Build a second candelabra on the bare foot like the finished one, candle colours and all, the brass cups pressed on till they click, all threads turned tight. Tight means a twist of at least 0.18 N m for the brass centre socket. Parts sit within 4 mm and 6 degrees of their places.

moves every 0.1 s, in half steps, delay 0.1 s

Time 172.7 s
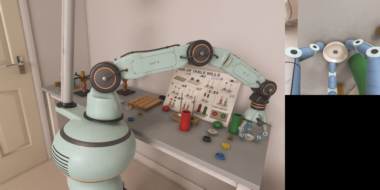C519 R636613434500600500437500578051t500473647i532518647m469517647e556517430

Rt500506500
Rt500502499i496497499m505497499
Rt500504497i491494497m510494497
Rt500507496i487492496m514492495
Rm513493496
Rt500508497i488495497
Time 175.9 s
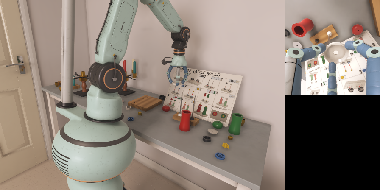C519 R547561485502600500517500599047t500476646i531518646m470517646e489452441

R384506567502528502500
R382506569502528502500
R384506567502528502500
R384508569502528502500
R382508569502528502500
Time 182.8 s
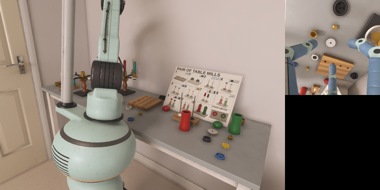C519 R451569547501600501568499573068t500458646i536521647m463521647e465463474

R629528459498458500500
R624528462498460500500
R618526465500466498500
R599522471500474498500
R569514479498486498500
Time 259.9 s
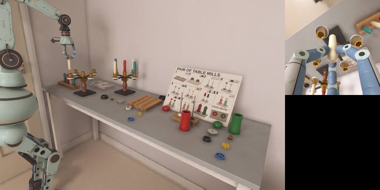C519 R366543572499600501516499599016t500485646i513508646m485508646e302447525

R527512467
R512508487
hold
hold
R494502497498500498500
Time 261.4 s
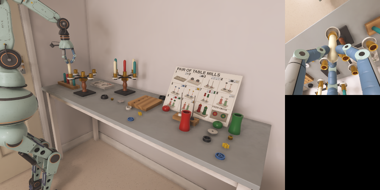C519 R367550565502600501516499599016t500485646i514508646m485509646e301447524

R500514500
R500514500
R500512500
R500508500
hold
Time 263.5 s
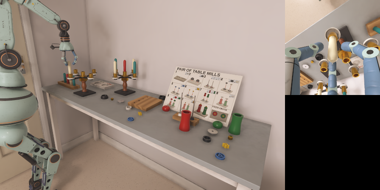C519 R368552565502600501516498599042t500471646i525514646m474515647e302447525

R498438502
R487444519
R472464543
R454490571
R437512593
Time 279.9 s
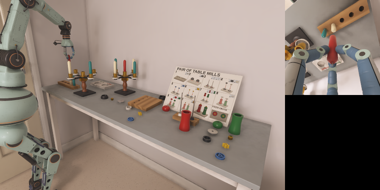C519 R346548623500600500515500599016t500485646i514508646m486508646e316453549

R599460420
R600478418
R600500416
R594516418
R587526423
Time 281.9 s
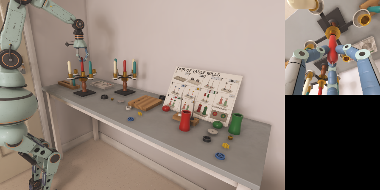C519 R384549586501600499516501599016t500485646i514508646m486508646e321451539

R500512500
R500514500
R500516500
R500514500
R500512500
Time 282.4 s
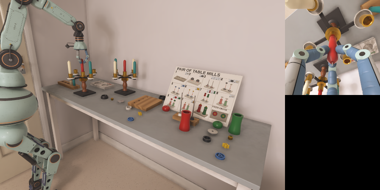C519 R384552585501600499516501599016t500485646i514508646m486508646e322452540

hold
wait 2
Rt500505498i494497497m507496497
Rt500500499i499500500m501500500
Rt500498500i502501500m498501500
Rt500496500i503502500m496502500
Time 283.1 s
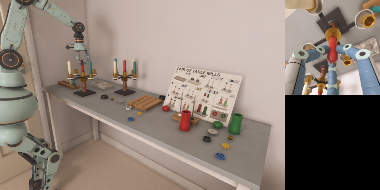C519 R384554585501600499516501599018t500483646i515508646m485508647e322452540

Rt500489500i509505500m491505500
Rt500489500i510506500m490506500
Rm493504500
Ri504502500m497502500
hold
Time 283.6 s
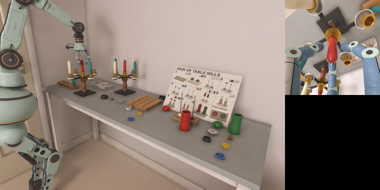C519 R384554585501600499516501599041t500471646i525514646m475514647e322452540

hold
hold
hold
R500490500
R500474500
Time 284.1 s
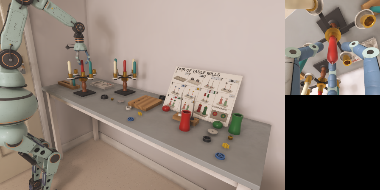C519 R384554585501600499516501599042t500471646i525514646m475514647e322452540

R500456500
R498442500
R489444509
R475458523
R452482542
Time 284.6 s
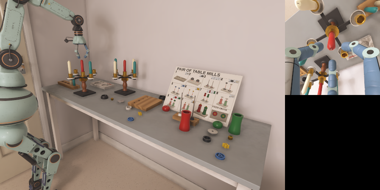C519 R383541587501600499516501599042t500471646i525514646m475514647e318450537

R431506561
R420530572
R422552572502498502500
R428572569
R435586566
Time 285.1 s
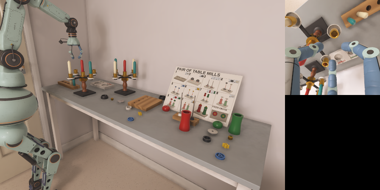C519 R364548604501600499515501599042t500471646i525514646m475514647e316450540

R437590562
R439592563
R442590559
R446584553504498503500
R456570543
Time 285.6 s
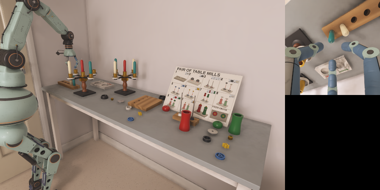C519 R349569619501600498515501599042t500471646i525514646m475514647e320457555

R470550530
R484528516
R493512507
R498504500500500500500
hold
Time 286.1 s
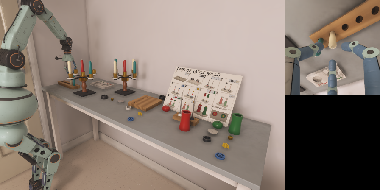C519 R342580626500600500514500599042t500471646i525514646m475514647e321461564

hold
R502516500t500502499i498499499m503498499
R500534500t500509497i489494496m511494496
R500548500t500502500i497498499m504498499
R500550500t500509498i489494496m511494496
R500540500t500499501i501500501m500500501
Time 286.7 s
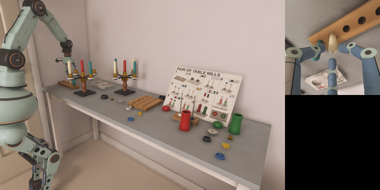C519 R342585626500600500514500599030t500476645i520511644m481511645e322464568

R500526500t500508497i491495496m510494496
Rt500496502i506503503m494504503
hold
R498500498t500494503i508505504m491505504
Rt500498501i503502502m496502502
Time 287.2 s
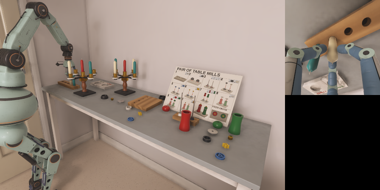C519 R342593626500600500514500599028t500477646i519511645m482511645e323466571

R500500500m499501500
hold
hold
hold
hold
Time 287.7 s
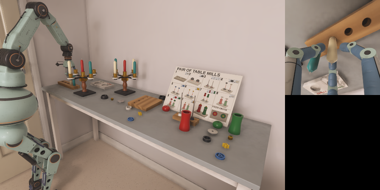C519 R342593626500600500514500599034t500475647i522513647m479513646e323466571

hold
hold
hold
hold
hold
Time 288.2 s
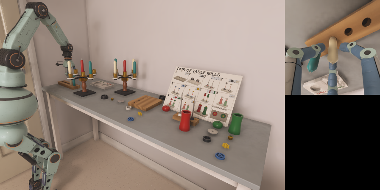C519 R342593626500600500514500599034t500475647i522513647m479513646e323466571

hold
Rt500505500i495497500m503497500
hold
Rt500505500i495497499m504497500
Rt500505500i495497499m504498500
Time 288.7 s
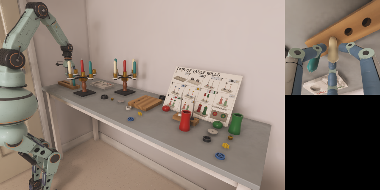C519 R342593626500600500514500599028t500479647i519511647m480511646e323466571

Rt500505500i495497500m504498500
Rt500505500m504498500
Rt500505500i498499500m504498500
Rt500504498i495497497m505498498
Rt500507496i490494494m510494495
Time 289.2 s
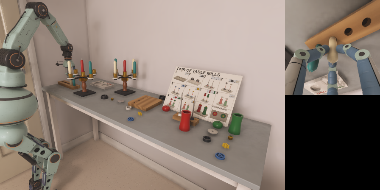C519 R342593626500600500514500599018t500485648i515509647m484509647e323466571

R500502500t500510494i485491491m514491491
R500500500i486492492m513492492
R500486500i487493493
R500470500
R500458500
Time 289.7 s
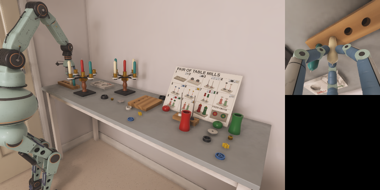C519 R342591626500600500514500599016t500485646i514508646m485508646e323466570

R500446500
R502422500
R506396501
R525382495
R548384490
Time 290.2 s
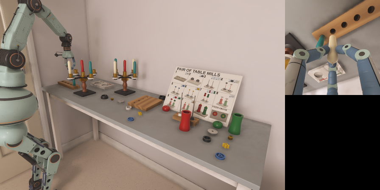C519 R343570626500600500514500599016t500485646i514508646m485508646e320459560

R577398484498502500500
R600416479
R613434473
R619446469
R626462464
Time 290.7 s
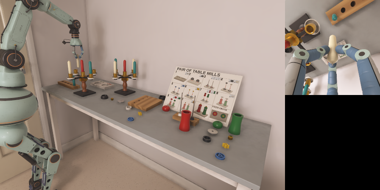C519 R367546620500600500515500599016t500485646i514508646m485508646e322455552

R629480459
R621500458
R610512460500502498500
R583516467
R556514477
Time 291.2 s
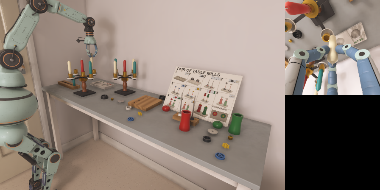C519 R399543609499600500516500599016t500485646i514508646m485508646e335461553

R530508490
hold
hold
hold
R492502499
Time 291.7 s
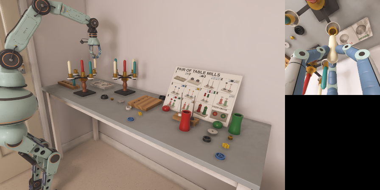C519 R404545607500600500516500599016t500485646i514508646m485508646e339463554

R486506496
R483510494
R484512496
R490514497498500500500
R498512500
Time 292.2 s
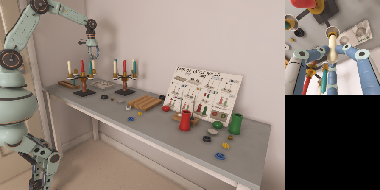C519 R401547606500600500516500599016t500485646i514508646m485508646e337461553

R500510500
R500510500
R500512500
R500512500
R500512500
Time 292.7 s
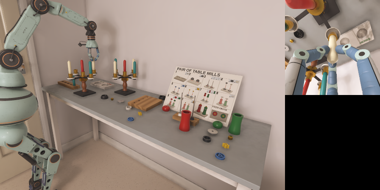C519 R401550606500600499516501599016t500485646i514508646m485508646e337462553

R500514500
R500514500
R500512500
R500508498
hold
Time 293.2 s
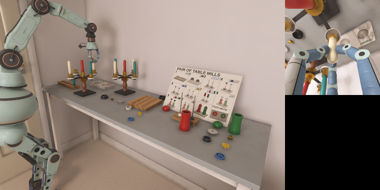C519 R401553606501600499516501599016t500485646i513508646m485508646e338463554

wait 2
Rt500505498i493497497m507496497
Rt500500501i499500500m501500500
Rt500498500i502501500m498501500
Rt500496500i504502500m497502500
Rt500489499i510505500m491505500
Rt500488500i511506500m489506500
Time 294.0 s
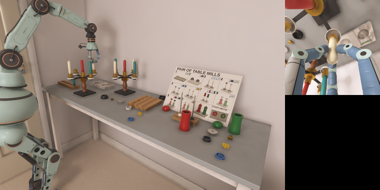C519 R401554606500600499516501599022t500482646i516509646m483510646e338463554

Ri508505500m493504500
Ri503502500m498502500
Rt500499500
hold
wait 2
R500490500
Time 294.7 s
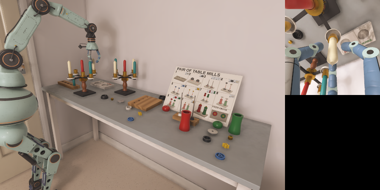C519 R401554606500600499516501599042t500471646i525514646m475515646e338463554

R500474502
R500454502
R498436500
R489434505
R470450512
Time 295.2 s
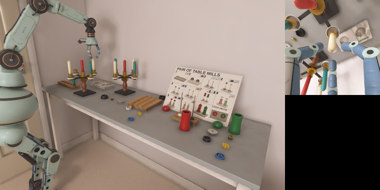C519 R400543606501600499516501599042t500471646i525514646m475515646e336461552

R444478523500502500500
R419502536500504500500
R402524539502506500500
R396542537502506502500
R399562529500506502500
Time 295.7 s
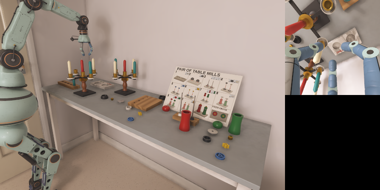C519 R381542614501600500519500598042t500471646i525514646m475515646e327457551

R409576520500508502500
R414588513502508502500
R420592508502506500500
R433596503502506500500
R452594500
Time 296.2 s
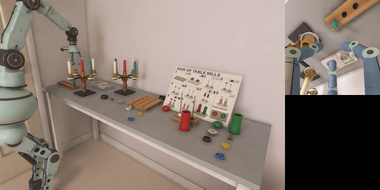C519 R357564618501600500525500597042t500471646i525514646m475515646e322456553

R472582500500502502500
R488562500
R496536499
hold
hold
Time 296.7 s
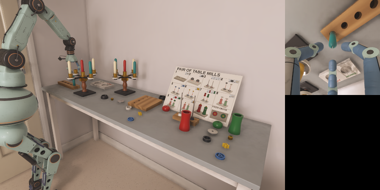C519 R352581618500600499527501596042t500471646i525514646m475515646e324460561

hold
R502500500
hold
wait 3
R500518500t500502500i498499500m502498500
R500536500t500509497i489494496m510493496
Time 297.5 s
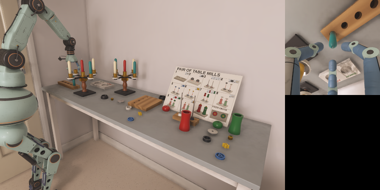C519 R352581618500600500527500596042t500471646i525514646m475515646e324460561

R500548500t500503499i497498499m503498499
R500550500t500510497i488493495m512493495
R498540500502500500500t500500501i499500501m501500501
R498526500t500508497i490494496m510494496
R500512500t500495503i507504504m493504504
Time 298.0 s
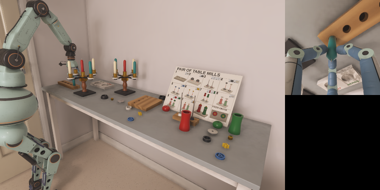C519 R352592618500600500527500596022t500479645i515509644m484509644e327465566

Rt500495502i507504503m493504503
Rt500493503i509505504m491505504
Rt500498501i504502501m496502501
Ri501501500m499501500
hold
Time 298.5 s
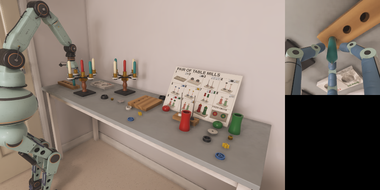C519 R352593618500600500527500596035t500475647i522513647m478513647e327465567

hold
R498498500
hold
hold
hold
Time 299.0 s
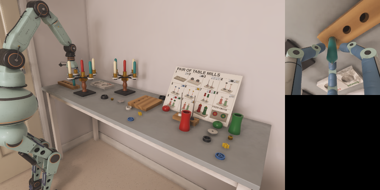C519 R352593618500600500527500596034t500475647i522513646m478513646e327465567

hold
hold
Rt500506499i496498500m504498500
hold
Rt500505500i496498500m504498500
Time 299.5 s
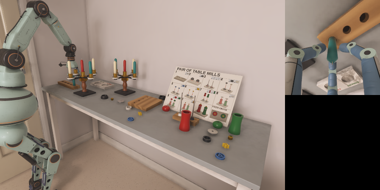C519 R352593618500600500527500596030t500478647i520512646m480512646e327465567

Rt500504500i496497500m504497500
Rt500504500i496497500m504497500
Rt500505500i496497500m504497500
Rt500504500i496498500m504498500
Rt500501499i497499499m503498499
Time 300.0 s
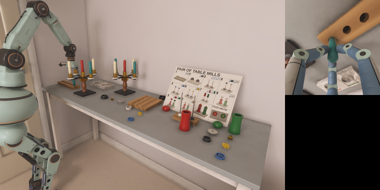C519 R352593618500600500527500596019t500484647i515509647m484509647e327465567

Rt500505497i492496496m508495496
Rt500509495i487493493m513493493
R500494500t500511495i487492492m514492492
R500478500t500510495
R500462500
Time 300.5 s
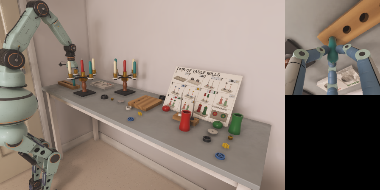C519 R352592618500600500527500596016t500485646i514508646m486508646e327465567

R500452500m513493493
R502434500
R504406499
R506384497
R511372493498502500500
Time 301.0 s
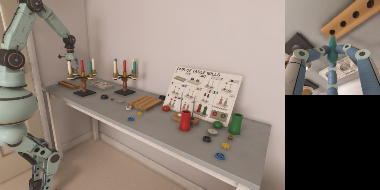C519 R352573618500600501527500596016t500485646i514508646m486508646e323459558

R520376485
R533384476
R543412463500502500500
R549452450
R545484448
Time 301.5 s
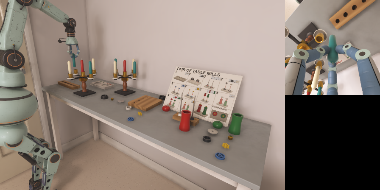C519 R360544611500600501529499596016t500485646i514508646m486508646e317452544

R538504455
R524510471
hold
hold
R500500500
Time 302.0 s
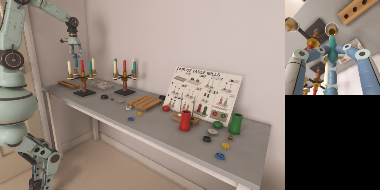C519 R367544603500600500529500596016t500485646i514508646m486508646e317451540

hold
R498500500
R490502497500500498500
R487506494
R485510494502500498500
R488512496502500498500
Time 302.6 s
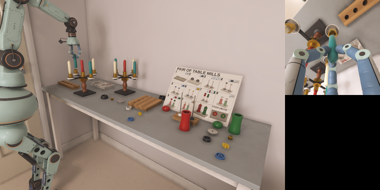C519 R365545602501600501529499596016t500485646i514508646m486508646e315450539

R494512499
R498512500
R500512500
R500510500
R500510500
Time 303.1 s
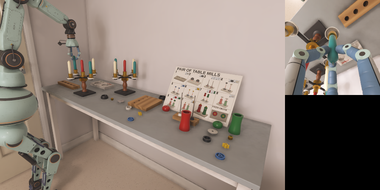C519 R364549602502600501529498596016t500485646i514508646m486508646e315450538

R500512500
R500514500
R500516500
R500514500
R500510498
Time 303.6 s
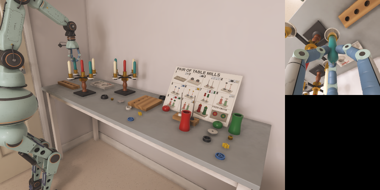C519 R364552602502600501529498596016t500485646i514508646m486508646e316450540

hold
R500500500
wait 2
Rt500505498i494496497m507496497
Rt500499500i499500500m501500500
Rt500498500i502501500m498501500
Rt500496500i503502500m496502500
Rt500490500i509505500m491505500
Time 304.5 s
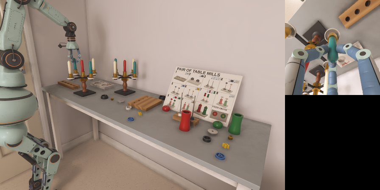C519 R364553602502600501529498596020t500483646i516509647m484509647e316451540

Rt500485500i513508500m487508500
Rm490506500
Rt500493500i506504500
hold
hold
